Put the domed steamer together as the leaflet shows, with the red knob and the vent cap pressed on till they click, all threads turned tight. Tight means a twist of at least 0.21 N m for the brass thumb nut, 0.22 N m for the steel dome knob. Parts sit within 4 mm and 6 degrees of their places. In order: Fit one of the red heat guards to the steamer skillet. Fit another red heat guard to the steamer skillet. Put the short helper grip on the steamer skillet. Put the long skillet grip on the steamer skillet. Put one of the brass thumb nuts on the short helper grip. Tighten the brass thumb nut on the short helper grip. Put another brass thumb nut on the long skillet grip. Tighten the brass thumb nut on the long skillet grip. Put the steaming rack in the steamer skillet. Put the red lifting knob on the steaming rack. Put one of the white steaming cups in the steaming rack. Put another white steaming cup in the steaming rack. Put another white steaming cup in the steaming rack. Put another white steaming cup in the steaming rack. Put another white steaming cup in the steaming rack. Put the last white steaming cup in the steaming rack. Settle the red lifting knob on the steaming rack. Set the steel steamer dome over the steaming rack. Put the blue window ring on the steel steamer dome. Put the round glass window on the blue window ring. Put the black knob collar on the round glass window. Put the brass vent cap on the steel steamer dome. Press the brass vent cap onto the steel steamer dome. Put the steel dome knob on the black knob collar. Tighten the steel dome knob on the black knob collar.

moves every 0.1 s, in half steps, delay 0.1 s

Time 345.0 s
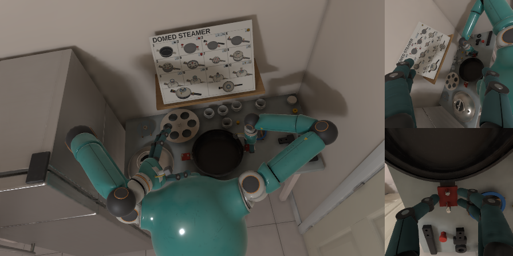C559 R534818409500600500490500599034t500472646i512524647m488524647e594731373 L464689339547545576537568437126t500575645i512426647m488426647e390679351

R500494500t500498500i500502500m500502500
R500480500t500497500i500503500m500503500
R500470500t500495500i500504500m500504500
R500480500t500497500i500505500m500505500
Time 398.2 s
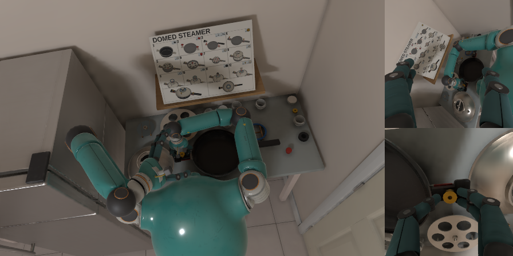C559 R449810399500600500400500491031t500476646i512523647m488524647e522757414 L464689339547545576537568437126t500575645i512426647m488426647e390679351

Rt500505500i500495500m500495500
Rm500494500
Rt500506500i500495500m500494500
Rt500506500i500495500m500494500
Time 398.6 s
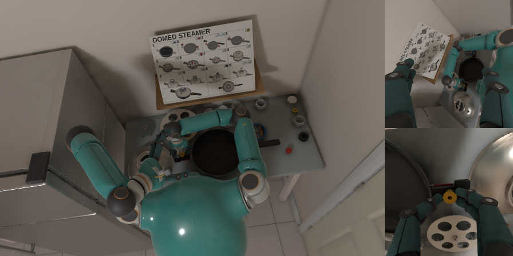C559 R449810399500600500400500492022t500480646i512519647m488519647e522757414 L464689339547545576537568437126t500575645i512426647m488426647e390679351

Rt500501500i500494500m500494500
Rt500504498i500497498m500496498
Rt500511496i500493497m500492497
Rt500517493i500489495m500488495
R500500500500508500500t500517493i500488496
R500500500500546500500t500517493i500487496m500487495
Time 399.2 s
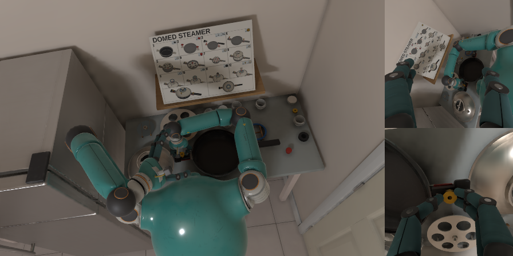C559 R449810399500600500400500493019t500482645i512518646m488518647e522757414 L464689339547545576537568437126t500575645i512426647m488426647e390679351

R500500500502586499500
R499500498502606499500
R499500498502610499500
R500500500500612500500
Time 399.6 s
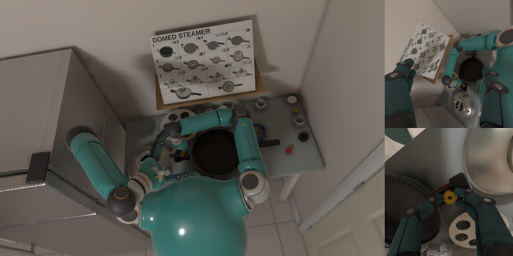C559 R449810399500600500416500554018t500482645i512517646m488517647e522757414 L464689339547545576537568437126t500575645i512426647m488426647e391679351

R500500500499612498500
R500500500500612497500
R500500500502610499500
R500500500502610499500
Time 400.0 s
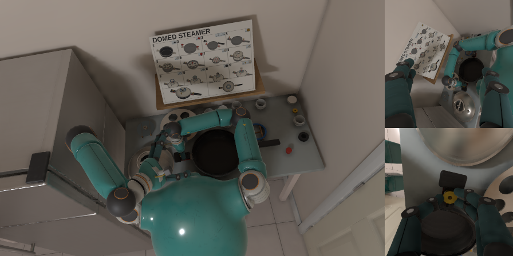C559 R449810398500600500484500599018t500482645i512517647m488517647e522758414 L464689339547545576537568437126t500575645i512426647m488426647e391679351

R500500500500612497500
R498500501500610497500
R500500500502610499500
R501500502502610499500
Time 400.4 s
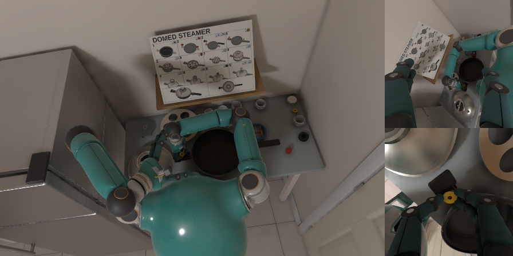C559 R448810398500600500570500572018t500482645i512517647m488517647e522758413 L464689339547545576537568437126t500575645i512426647m488426647e390679351

R501500502500612500500
R501500502502612499500
R501500502500610497500
R501500502500610497500
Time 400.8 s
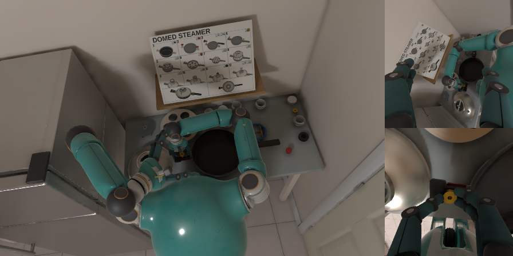C559 R448810399499600501600501506018t500482645i512517646m488517647e522758413 L464689339547545576537568437126t500575645i512426647m488426647e391679351

R501500502502612499500
R503500500502612499500
R503500500500610500500
R502500499500610500500
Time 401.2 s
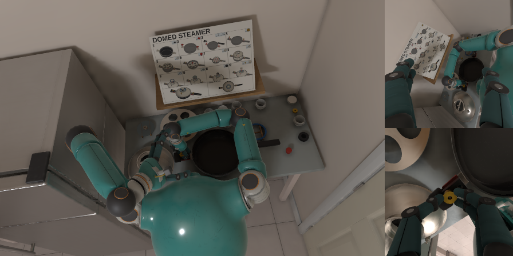C559 R448810399500600501564501423018t500482645i512517646m488517647e522759413 L464689339547545576537568437126t500575645i512426647m488426647e391679351

R502500499500612497500
R502500499500610497500
R502500499500610500500
R502500499500612500500
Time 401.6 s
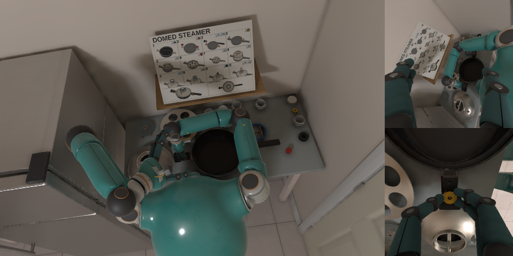C559 R449810399500600501486501401018t500482645i512517647m488517647e522759413 L464689339547545576537568437126t500575645i512426647m488426647e390679351

R502500499502612499500
R502500499502612499500
R502500499500604500500
R500500500500564500500
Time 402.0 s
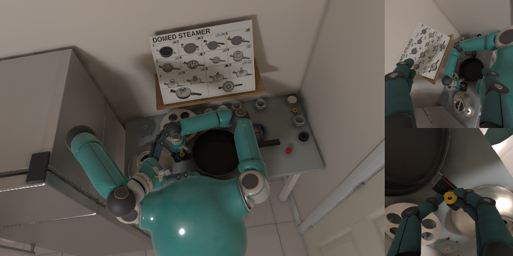C559 R449811399500600500423501436018t500482645i512517647m488517647e522760413 L464689339547545576537568437126t500575645i512426647m488426647e390679351

R500500500500524500500
hold
hold
hold
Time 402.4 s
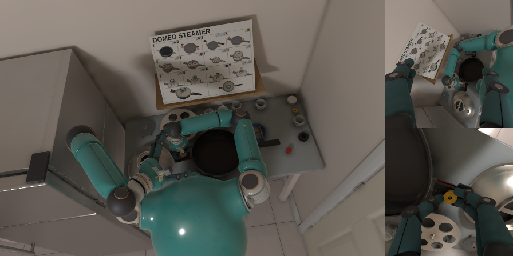C559 R449811399500600500412500452018t500482645i512517647m488517647e522760413 L464689339547545576537568437126t500575645i512426647m488426647e390679351

hold
R500500500500496500500t500512496i500491497m500490497
R500502500500494500500t500504499i500497499m500497499
R500502500500494500500t500499500i500501500m500501500
R500502500500486500500t500498500i500502500m500502500
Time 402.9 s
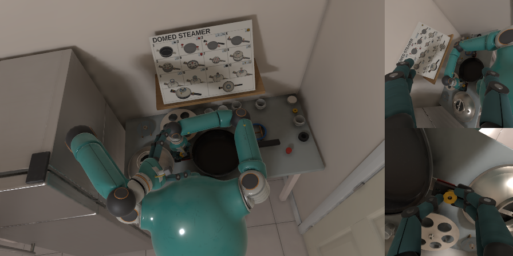C559 R449811399500600500414500449020t500481646i512518647m488518647e522760413 L464689339547545576537568437126t500575645i512426647m488426647e391679351

R500500500500448500500t500497500i500503500m500503500
R498500501500410500500t500496500i500504500m500504500
R498498501498394501500t500496500i500504500m500504500
R498498501498392501500
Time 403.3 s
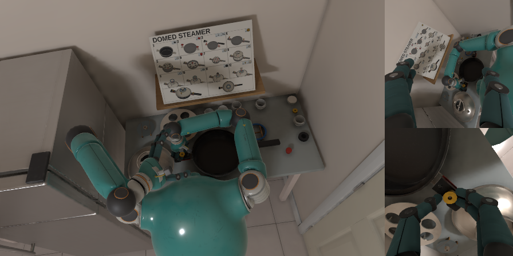C559 R449811399500600500455500411028t500477646i512522647m488522647e522759413 L464689339547545576537568437126t500575645i512426647m488426647e390679351

R498500501498390501500
R500500500498392501500
R499498498498392501500
R499498498500390503500
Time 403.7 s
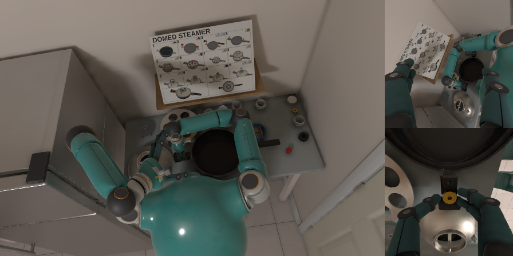C559 R449810399500600500535500406031t500476646i512524647m488523647e522759413 L464689339547545576537568437126t500575645i512426647m488426647e390679351

R499500498500390503500
R500500500500390500500
R500500500500390500500
R500500500498392501500
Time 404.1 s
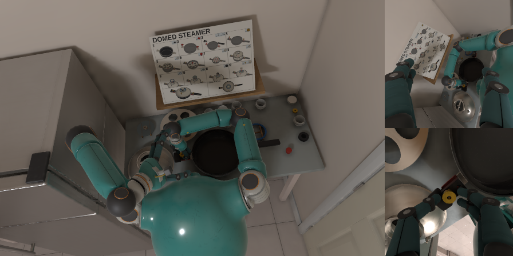C559 R449810399500600500596500473031t500475646i512524647m488523647e521758413 L464689339547545576537568437126t500575645i512426647m488426647e391679351

R500500500498390501500
R500500500498390501500
R499500498500390503500
R500500497500390503500
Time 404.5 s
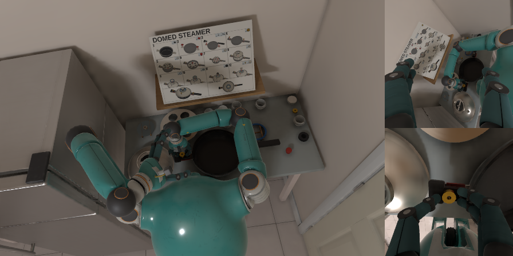C559 R448810399500600500590500544031t500475646i512524647m488523647e522758413 L464689339547545576537568437126t500575645i512426647m488426647e390679351

R502500499498390501500
R502500499498390501500
R500500500498390501500
R500500500498388501500
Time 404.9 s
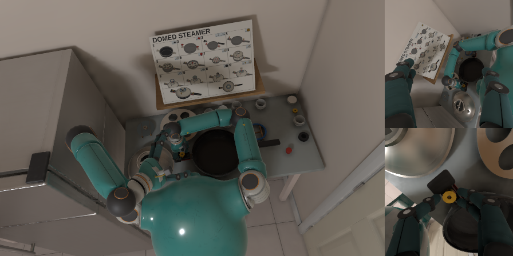C559 R449810399500600500529500596031t500475646i512524647m488523647e522758414 L464689339547545576537568437126t500575645i512426647m488426647e390679351

R501500502498388501500
R503500500500390503500
R503500500500390503500
R500500500498390501500
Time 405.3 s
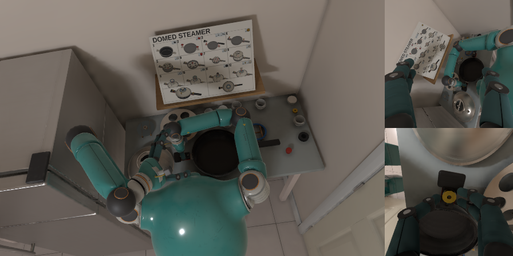C559 R449810399500600500440500580031t500475646i512524647m488523647e522758414 L464689339547545576537568437126t500575645i512426647m488426647e390679351

R500500500500392500500
R500500500500390500500
R501500502498390501500
R501500502498398501500
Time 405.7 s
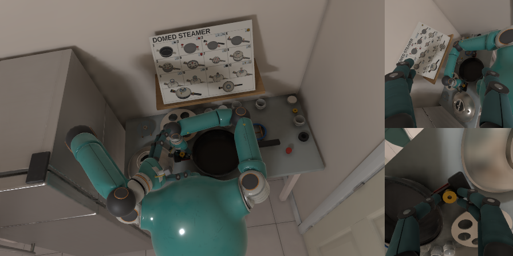C559 R449810399500600500402500521031t500475646i512524647m488523647e522757414 L464689339547545576537568437126t500575645i512426647m488426647e391679351

R500500500498436501500
R500500500500476500500
hold
hold
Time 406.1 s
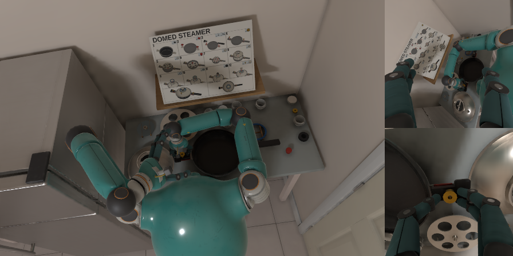C559 R449810399500600500400500492031t500475646i512524647m488523647e522757414 L464689339547545576537568437126t500575645i512426647m488426647e390679351

Rt500505500i500495500m500495500
Rt500506500i500494500m500494500
Rt500506500
Rt500506500i500494500m500494500
Rt500506500i500499500m500497500
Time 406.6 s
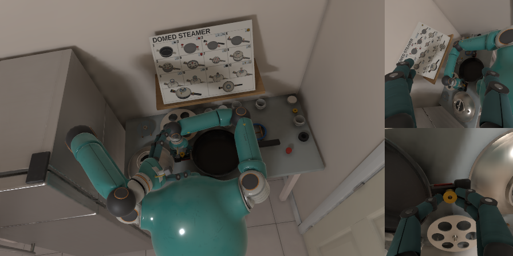C559 R449810399500600500400500492021t500481646i512520647m488519647e522757414 L464689339547545576537568437126t500575645i512426647m488426647e391679351

R500500500t500504498i500496498m500496498
Rt500510495i500491496m500492496
Rt500515493i500486495m500487495
R500500500500508500500t500516493m500487495
R500500500500546500500
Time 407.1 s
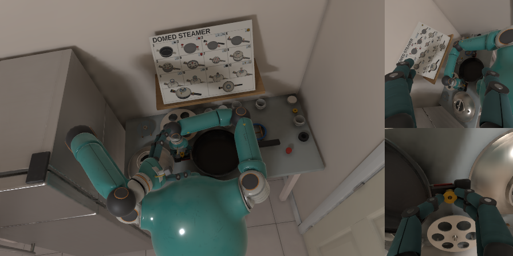C559 R449810399501600500400501493017t500483645i512517646m488517646e522757414 L464689339547545576537568437126t500575645i512426647m488426647e390679351

R500500500500588500500
R499500498502606499500
R499500498502610499500
R499500498502612499500
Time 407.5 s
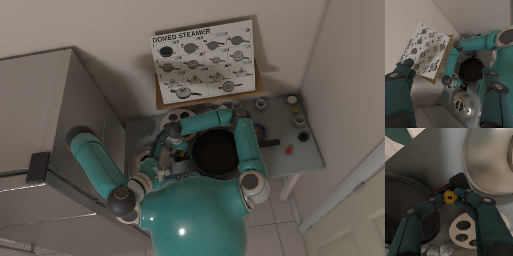C559 R449810399500600500416500554017t500483645i512517646m488517646e522758414 L464689339547545576537568437126t500575645i512426647m488426647e391679351

R500500500502612499500
R500500500502610499500
R498500501500612500500
R498500501500610500500
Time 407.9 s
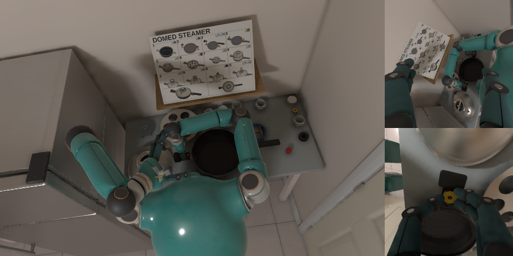C559 R449810398500600500484500599017t500483645i512517646m488517646e522758414 L464689339547545576537568437126t500575645i512426647m488426647e390679351

R498500501502610499500
R498500501500612497500
R498500501500612497500
R501500502502612499500
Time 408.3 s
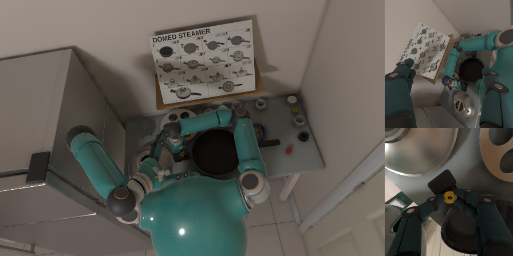C559 R448810398500600499562501578017t500483645i512517646m488517646e522758413 L464689339547545576537568437126t500575645i512426647m488426647e391679351

R501500502502612499500
R501500502502612499500
R501500502502610499500
R501500502500610497500
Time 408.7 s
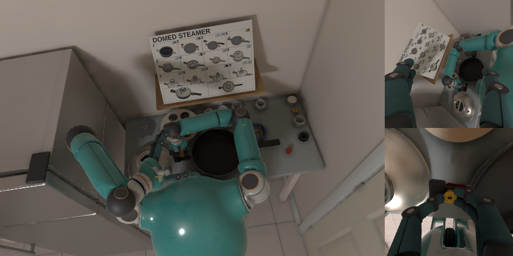C559 R448811399499600500600501506017t500483645i512517646m488516646e522758413 L464689339547545576537568437126t500575645i512426647m488426647e391679351

R501500502499612498500
R501500502500612500500
R503500500502610499500
R503500500500610497500
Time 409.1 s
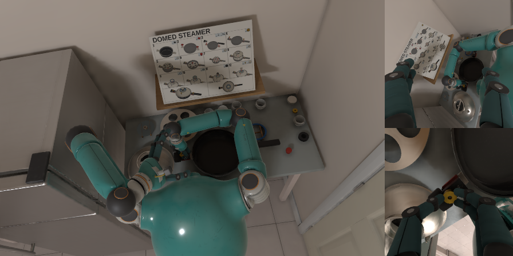C559 R448811399499600501563501423017t500483645i512517646m488516646e522759413 L464689339547545576537568437126t500575645i512426647m488426647e390679351

R503500500500610497500
R503500500500612497500
R502500499502612499500
R502500499500610500500
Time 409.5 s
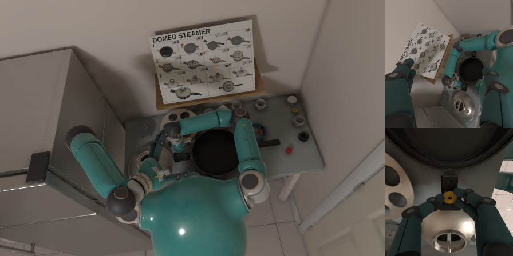C559 R449811399500600501496501400017t500483645i512517646m488517646e522759413 L464689339547545576537568437126t500575645i512426647m488426647e390679351

R502500499500610500500
R502500499500612500500
R502500499502604499500
R500500500502564499500
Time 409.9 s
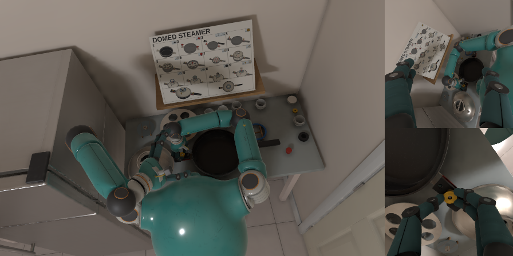C559 R449811399500600500418500443017t500483645i512517646m488517646e522760413 L464689339547545576537568437126t500575645i512426647m488426647e390679351

R500500500500522500500
hold
hold
hold
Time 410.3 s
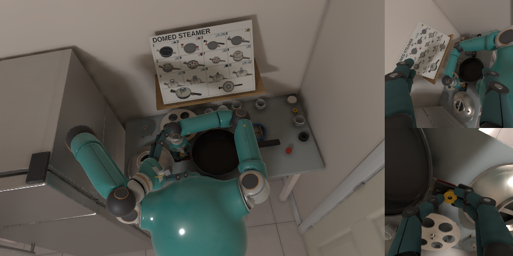C559 R449811399500600500413500451017t500483645i512517646m488517646e522760413 L464689339547545576537568437126t500575645i512426647m488426647e390679351

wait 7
R500500500500498500500t500512495i500491497m500491497
R500500500500494500500t500504499i500497499m500497499
R500502500500492500500t500499500i500501500m500501500
R500502500500486500500t500498500i500502500m500502500
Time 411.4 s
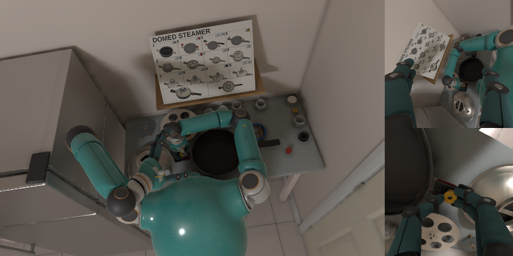C559 R449811399500600500414500449018t500482645i512518647m488517646e522760413 L464689339547545576537568437126t500575645i512426647m488426647e391679351

R500500500500454500500t500497500i500503500m500503500
R500500500498418501500t500496500i500504500m500504500
R499500498498402501500t500495500i500504500m500505500
R498500501498400501500
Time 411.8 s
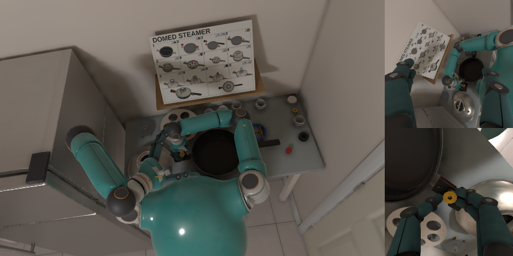C559 R449811399500600500444500417025t500479646i512521647m488521647e522760413 L464689339547545576537568437126t500575645i512426647m488426647e390679351

R498498501498398501500m500502500
R498498501498398501500
R499500498498400501500
R499500498498398501500
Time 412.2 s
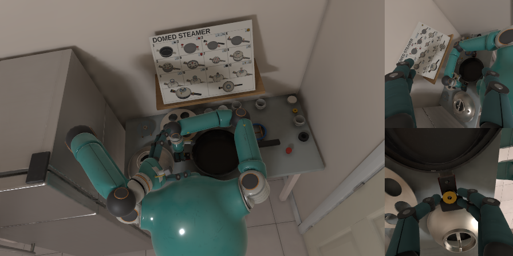C559 R449811399500600500516500401031t500476645i512524647m488523647e522759413 L464689339547545576537568437126t500575645i512426647m488426647e391679351

R500500500501398502500
R500500500501406502500
R500500500500442500500
R500500500500478500500
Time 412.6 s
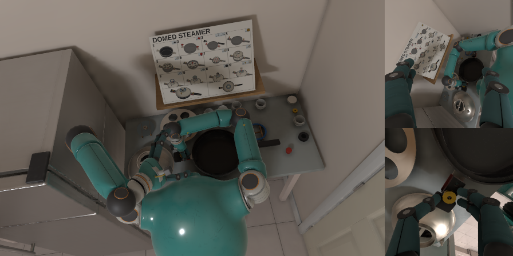C559 R449811399500600500578500437031t500476645i512524647m488523647e522759413 L464689339547545576537568437126t500575645i512426647m488426647e391679351

hold
hold
Rt500504500i500495500m500496500
Rt500505500m500495500
Rt500505500i500495500m500495500
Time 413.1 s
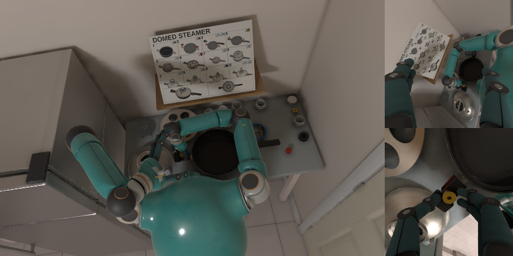C559 R449811399500600500579500439028t500477645i512522647m488522647e522759413 L464689339547545576537568437126t500575645i512426647m488426647e390679351

Rt500505500i500495500m500495500
Rt500499500i500495500m500495500
Rt500499500i500495500m500499500
Rt500506498i500496499m500496499
Rt500518493i500490495m500489495
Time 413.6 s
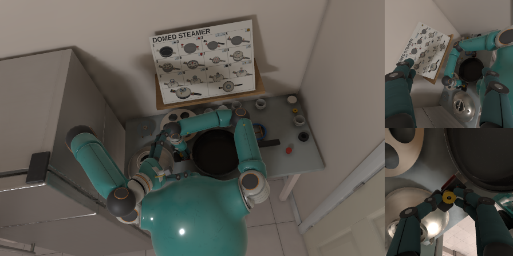C559 R449811399500600500579500439019t500480645i512516647m488517647e522759413 L464689339547545576537568437126t500575645i512426647m488426647e390679351

Rt500527487i500483492m500482492
Rt500528486i500480491m500479491
R499498498500506500500
R499500498500538500500
R499500498500570500500
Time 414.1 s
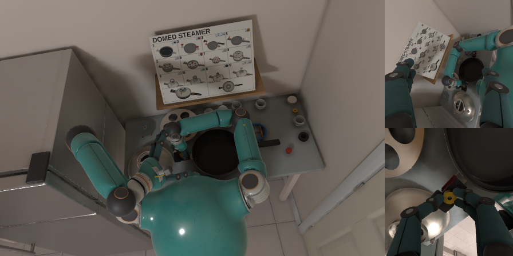C559 R449811399500600500571500430017t500483644i512515646m488517646e522759413 L464689339547545576537568437126t500575645i512426647m488426647e390679351

R499500498499586498500t500525488
R499500498500584497500
R497500497502552499500
hold
